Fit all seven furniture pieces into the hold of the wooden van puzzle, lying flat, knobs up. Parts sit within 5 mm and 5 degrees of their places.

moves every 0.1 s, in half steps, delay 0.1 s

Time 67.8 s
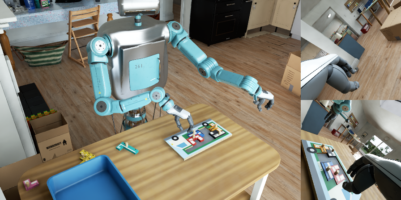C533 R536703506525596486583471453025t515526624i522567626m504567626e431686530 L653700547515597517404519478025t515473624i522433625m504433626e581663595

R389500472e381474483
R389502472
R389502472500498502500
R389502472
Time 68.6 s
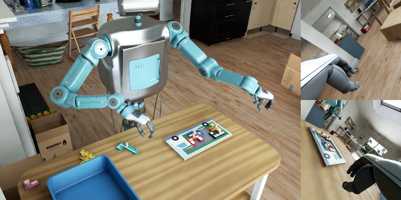C533 R492703495527595485584469455025t515526624i522567626m504567626e388668529 L653700547515597517404519478025t515473624i522433625m504433626e581663595

R389500472
R392500471
R419500477e474376486
R455500489e496414481
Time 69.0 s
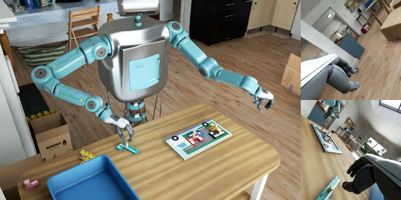C533 R466703488527595485584469456025t515526624i522567626m504567626e371635529 L653700547515597517404519478025t515473624i522433625m504433626e581663595

R477500495e506442483
R476502497e506448483
R470502496502498500500
R471500494
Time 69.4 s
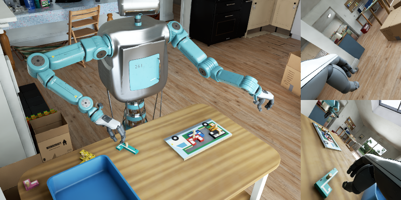C533 R461703487527595485584469456025t515526624i522567626m504567626e372626526 L653700548515597517404519478025t515473624i522433625m504433626e581662595

R471498492
R471500494
R473500494
R475500495
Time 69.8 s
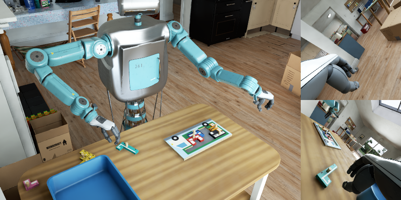C533 R455703486527595486585470457025t515526624i522567626m504567626e370622529 L653700547515597517404519478025t515473624i522433625m504433626e581662595

R477502495
R477502495500500500500
R476502497e485514523 Le500502500
R478502495e485514521
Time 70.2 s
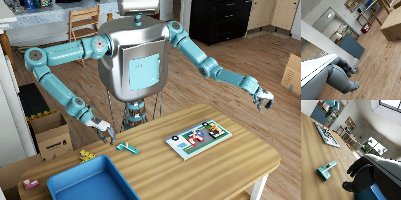C533 R450703485526595486585470456025t515526624i522567626m504567626e367623533 L653700547515597517404519478025t515473624i522433625m504433626e581662595

R478502495e487514522 Le502504500
R478502495
R478500495
R478500495
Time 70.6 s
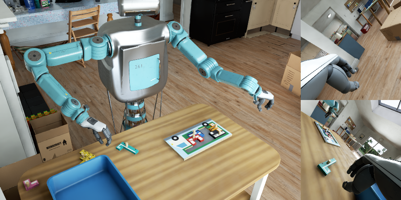C533 R446703484527595486585470457025t515526624i522567626m504567626e365625536 L653700547515597517404519478025t515473624i522433625m504433626e582663595

R469500491
R436502482
R409504477
R405512478500498498500
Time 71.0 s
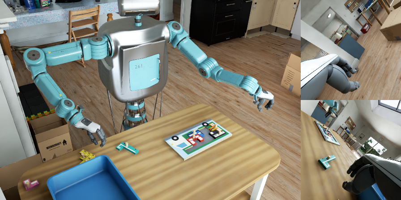C533 R438704482526595486585470457025t515526624i522567626m504567626e363626540 L653700547515597517404519478025t515473624i522433625m504433626e582663595

R420522481
R448538487
R473548492e510512480
R491544496e512502472
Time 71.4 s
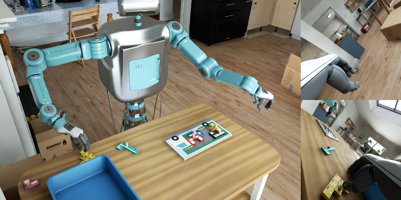C533 R421708478528595487585469457025t515526624i522567626m504567626e361630545 L653700547515597517404519478025t515473624i522433625m504433626e582663595

R498532500e512500474
R500518500
hold
hold
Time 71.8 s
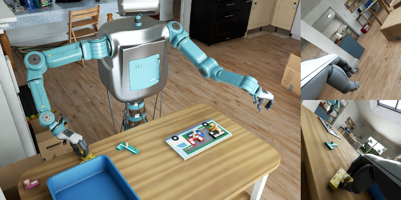C533 R420715477527595487585470457025t515526624i522567626m504567626e363630540 L653700547515597517404519478025t515473624i522433625m504433626e581663595

hold
R500502500t500503501i500495500m500495500
R500504500t500505501i500494500m500494500
R502504500t500505500i500494500m500494500
Rt500507500i500494500m500494500e502492492
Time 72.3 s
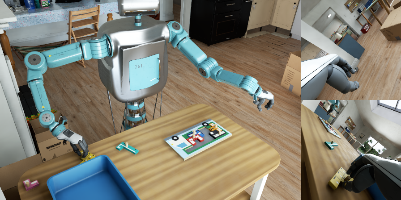C533 R420716477527595487585470457020t515528625i522563626m504563626e364631540 L653700547515597517404519478025t515473624i522433625m504433626e582663595

R500502500t500506500i500494500m500494500
R500502500t500506500i500494500m500494500
Rt500502499i499493499m500498499
Rt500505498i499497498m500498498
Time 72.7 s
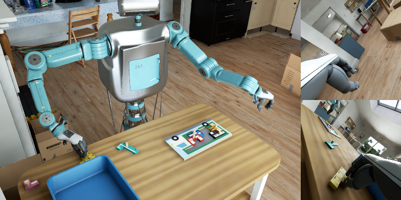C533 R420716477527595487585470457008t516534625i522557626m504557627e364630539 L653700547515597517404519478025t515473624i522433625m504433626e582663595

Rt500509497i499495498m500497498
Ri500497498
hold
R500498500i500496499
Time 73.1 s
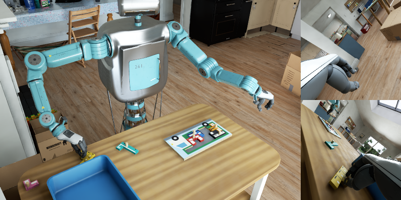C533 R420716477527595487585470457005t515536624i521555625m504557626e364630539 L653700547515597517404519478025t515473624i522433625m504433626e582663595

R500492500
R500484500
R500472500
R500462502
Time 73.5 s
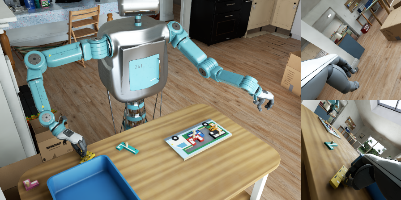C533 R420715477527595487585470457004t515536624i522555626m504556626e364629540 L653700547515597517404519478025t515473624i522433625m504433626e582663595

R500460502
R500464500
R500478500
R500492500
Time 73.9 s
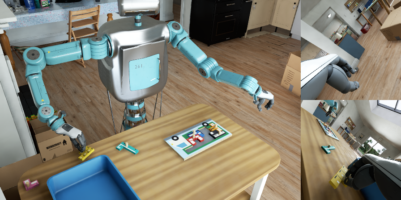C533 R420706477527595487585470457004t515536624i522555626m504556626e362626544 L653700547515597517404519478025t515473624i522433625m504433626e582663595

hold
hold
R518486504
R539476508500504500500t501505499i499497499
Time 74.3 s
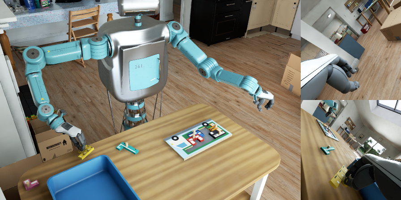C533 R421705477527595487585470457004t515536624i522555626m504556626e361625544 L653700547515597517404519478025t515473624i522433625m504433626e582663595

R562478515500506500500i499498499
R578488519500506500500t501504499
R580494519500506500500m500498499
R570498517500506500500
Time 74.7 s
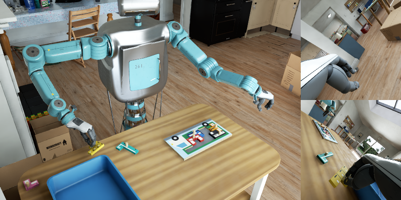C533 R434702480526595486584470454005t516536625i521555625m504556626e362623542 L653700547515597517404519478025t515473624i522433625m504433626e582663595

R562498515500506500500t500504499
R557498512498504500500i500498499
R553498511
R549498510500502500500
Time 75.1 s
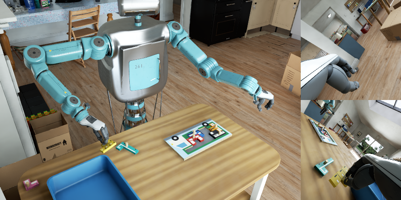C533 R448701484526595484582469451005t516536625i521555625m504556625e367621533 L653700547515597517404519478025t515473624i522433625m504433626e582663595

R547500512500504500500
R549500510500504500500
R570498515498506498500t499504499
R592500521500508498500
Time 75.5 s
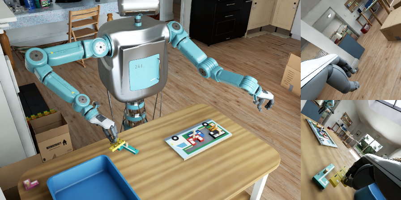C533 R460701486526595483580469448005t516536625i521555625m504556625e370625528 L653700547515597517404519478025t515473624i522433625m504433626e582663595

R603502524500508500500
R607502525500508502500
R607500525500508500500
R607498525500508500500
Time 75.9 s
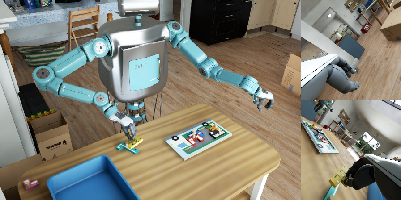C533 R479702491524595482577470444005t515536625i521555625m504556625e377642523 L653700547515597517404519478025t515473624i522433625m504433626e582663595

R605500524500508500500
R607500525500508500500
R607500527498508500500e614578485
R607500525498510500500e619564490
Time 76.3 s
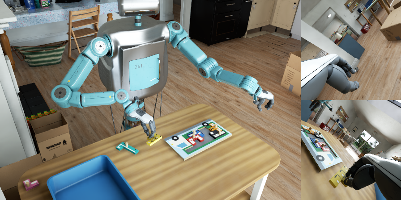C533 R505702497523595481573470439005t515536625i521555625m504556625e402667518 L653700547515597517404519478025t515473624i522433625m504433626e582663595

R605500524500510500500
R607500527500508500500
R607500527500508500500
R607498525500508498500
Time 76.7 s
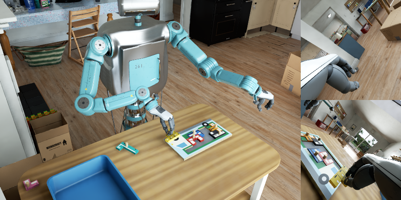C533 R527702502521595479569470434005t515536625i521555625m504556625e428677519 L653700547515597517404519478025t515473624i522433625m504433626e581663595

R605500524500508498500e617510519
R605500524500508500500e616498521
R605500524503508507500e619480517
R603500524508508512500e622468522
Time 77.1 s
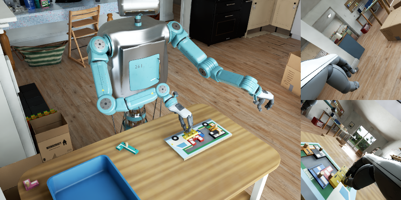C533 R547702507519596479565471430005t515536625i521555625m504556625e447678522 L653700547515597517404519478025t515473624i522433625m504433626e582663595

R594502520510508512500e612464530
R580510517510506510500e594460528
R559522512509504508500e566462518
R535532507505502505500e539472508
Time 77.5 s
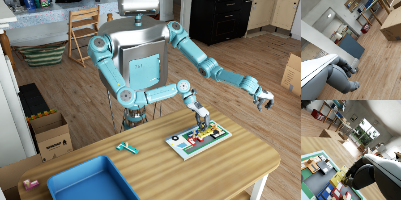C533 R565704511510598484563482425005t515536625i521555625m504556625e470671527 L653700548515597517404519478025t515473624i522433625m504433626e581663595

R516534503e516486501
R504530501e504496499
R500518498e500500498
hold
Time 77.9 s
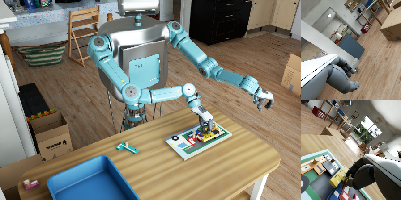C533 R568710512508599486563484424005t515536625i521555625m504556625e476667529 L653700547515597517404519478025t515473624i522433625m504433626e581663595

hold
hold
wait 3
R500502500503498503500
R502504500507496504500e504488493
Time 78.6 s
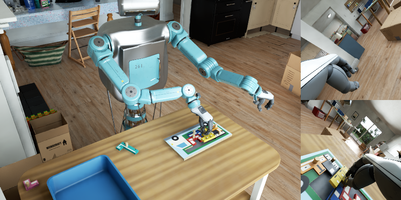C533 R569710512508599486564484424005t515536625i521555625m504556625e476667528 L653700547515597517404519478025t515473624i522433625m504433626e581663595

R504502501507496504500
R502502500507496504500e504484489
R502502500
R498506500e502488490
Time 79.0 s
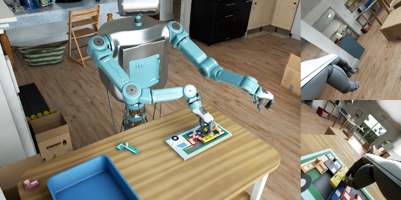C533 R569711512505599492566490426005t515536625i521555625m504556625e476664527 L653700547515597517404519478025t515473624i522433625m504433626e581663595

Re502488492
R500504498
R500510500e503494497
R500514500e503492495
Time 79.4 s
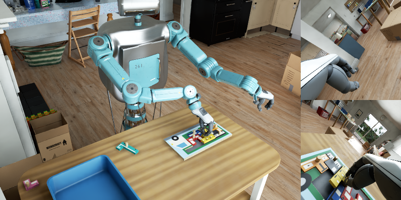C533 R569713512505600492566490426005t515536625i521555625m504556625e477662526 L653700548515597517404519478025t515473624i522433625m504433626e581662595

R500510498e503492495
R502506498e503492497
R502506500e503492497
R500504500e503492497
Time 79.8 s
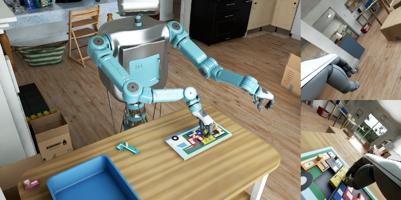C533 R569715512505600492566490426005t515536625i521555625m504556625e477660525 L653700547515597517404519478025t515473624i522433625m504433626e581663595

Ri500499500
hold
hold
hold
hold
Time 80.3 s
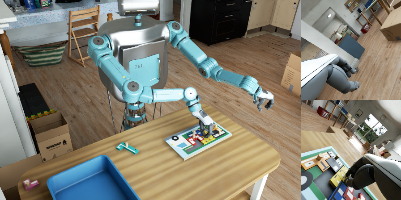C533 R569715512505600492566490426005t515536625i521555625m504556625e477659524 L653700547515597517404519478025t515473624i522433625m504433626e582663595

R500502500t500502499i500499500m500499500
Rt499500500i500501500m500499500
R502502500t500499500m500501500
Rt500498500i500502500m500502500
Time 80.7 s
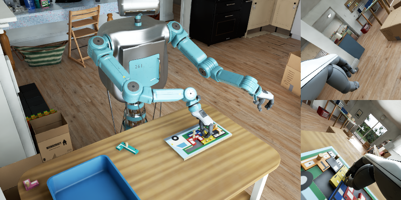C533 R569715512505600492566490426006t515535625i521556626m504556626e477660524 L653700547515597517404519478025t515473624i522433625m504433626e582663595

Rt500498500i500503500m500503500
Rt500497500i500503500m500503500
Rt500493500i500507500m500507500
Rt500492500
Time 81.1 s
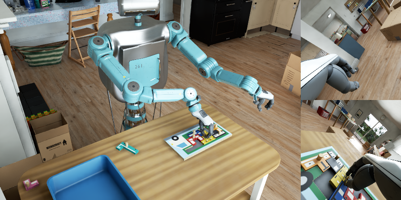C533 R569715512505600492566490426011t515533625i521559625m504560626e478660524 L653700547515597517404519478025t515473624i522433625m504433626e581663595

Rt500492500i500505500
hold
R500496500t501494500i500503500m500502500
R500476500e501480486
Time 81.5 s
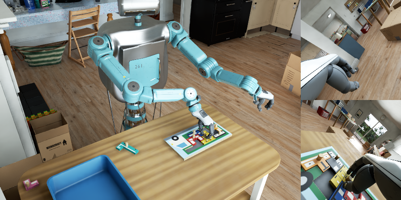C533 R569715512505600492566490426025t515525624i521565625m504565626e478659524 L653700547515597517404519478025t515473624i522433625m504433626e581663595

R498454500497502497500t500499500e501466478
R498438500491508492500t500503500e496468479
R496432501486514487500e495480483
R488424499481518484500t500503500e493484484
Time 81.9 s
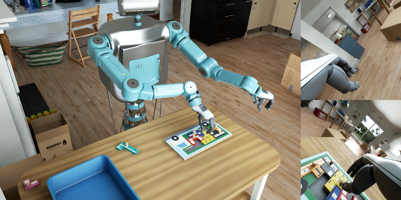C533 R569705512509599487563484424027t515525624i521567625m504567626e477654521 L653700547515597517404519478025t515473624i522433625m504433626e581662595

R475422495477520483500e488486481
R448434483482522488500e471488471
R422456471491524494500e456496464
R405476464497526497500e444502464
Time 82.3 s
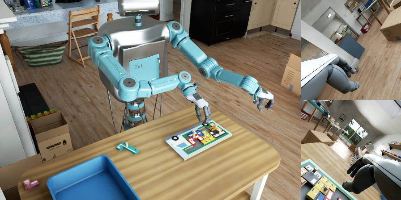C533 R561690509516595472548468419025t516527624i521567625m504567626e474652516 L653700548515597517404519478025t515473624i522433625m504433626e582663595

R398490460500528500500e438506466
R396498460500528502500e435506470
R396502460500526502500e434506474
R396502460502526502500e431506477
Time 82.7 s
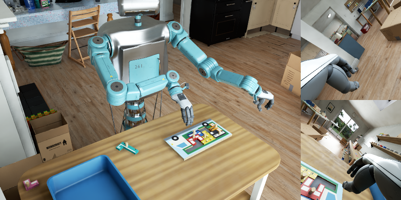C533 R540688501512594469531466411025t516527624i521567625m504567626e461652509 L653700547515597517404519478025t515473624i522433625m504433626e582663595

R397502458502526502500e430506481
R397504458500526502500e430504483
R398502460500528502500e428500485
R398500460502528502500e426498491
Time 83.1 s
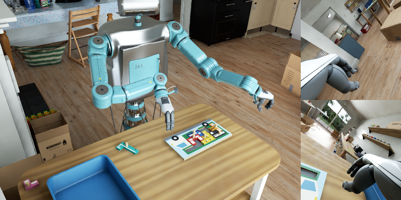C533 R518688492506594467514467407025t516527624i521567625m504567626e445653504 L653700547515597517404519478025t515473624i522433625m504433626e582663595

R398500460500526502500e424496494
R396502460500526502500e423494496
R398502460500526500500e422492500
R399500458500526500500e423488504
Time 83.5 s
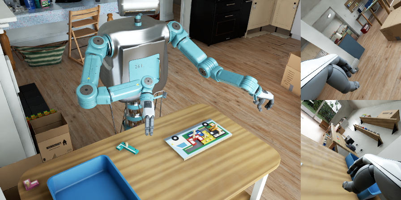C533 R496688483499594467496467406025t516527624i521567625m504567626e429653503 L653700547515597517404519478025t515473624i522433625m504433626e581663595

R399500458500528500500e425486507
R398500460502528502500e427482509
R398500460500526502500
R398500460500526500500
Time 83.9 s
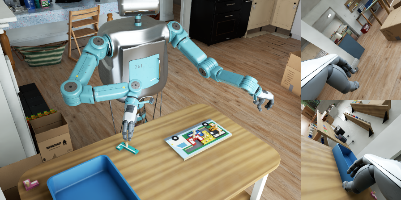C533 R471688473492594468476467409025t516527624i521567625m504567626e408648505 L653700547515597517404519478025t515473624i522433625m504433626e582663595

R398500460500526500500
R399500458500526500500
R397500458500526502500
R398500460500526500500e444466523
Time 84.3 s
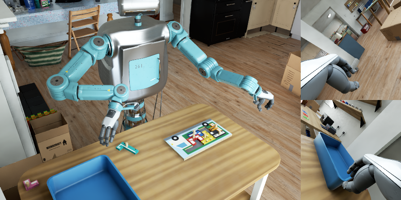C533 R452688466487595470461467414025t516527624i521567625m504567626e397645509 L653700547515597517404519478025t515473624i522433625m504433626e581663595

R398500460500526500500e448464524
R399498458500526500500
R397498458500526500500
R396500460500526502500
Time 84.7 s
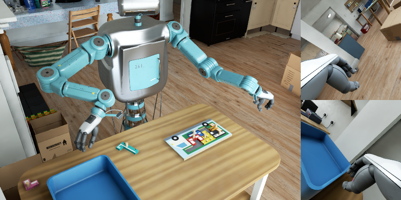C533 R430688457481595474445468423025t516527624i521567625m504567626e386638514 L653700547515597517404519478025t515473624i522433625m504433626e582663595

R398500460500526502500
R398500460500526500500
R398500460498526500500
R399500458498526500500
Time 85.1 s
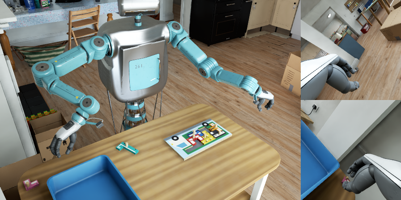C533 R405688448476595478430467437025t516527624i521567625m504567626e379633519 L653700547515597517404519478025t515473624i522433625m504433626e582663595

R399502458500526500500
R399504458500526500500
R400512460500526502500
R413536465500526502500
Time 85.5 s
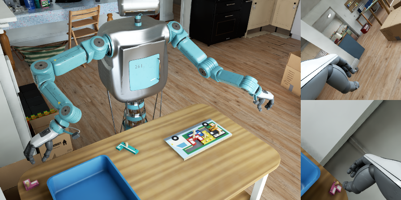C533 R386689440473595483420468450025t516527624i521567625m504567626e378633520 L653700547515597517404519478025t515473624i522433625m504433626e582663595

R432562471498524500500
R461578483498522500500
R483582492500520502500
R498576498500514502500
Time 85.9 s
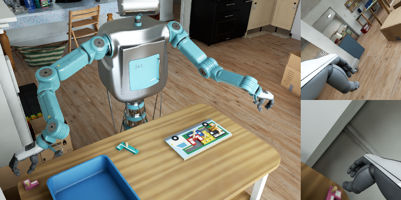C533 R373704435470595489412468466025t516527624i521567625m504567626e386642515 L653700547515597517404519478025t515473624i522433625m504433626e582663595

R502564498500510502500
R502550500
R502536500e518512494
R500518500
